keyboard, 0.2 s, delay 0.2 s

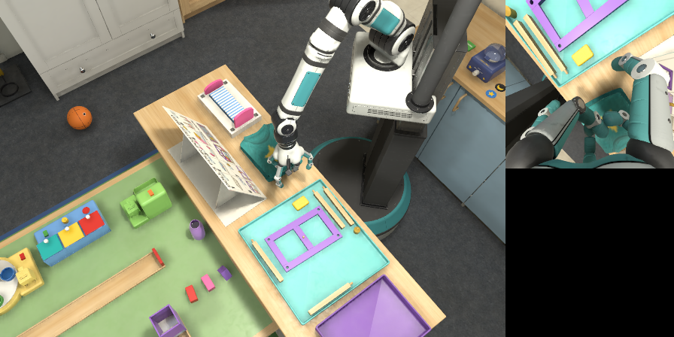R 97 1373 744, 13 97 -19, -56 23 79, 39, tips 0 28 100, 61 -20 146, 16 22 108, -16 22 108, -60 -19 147. Base. Camera 1518, -3 87 48, 100 3 0

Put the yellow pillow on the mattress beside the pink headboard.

> d8 f27 s14 x1
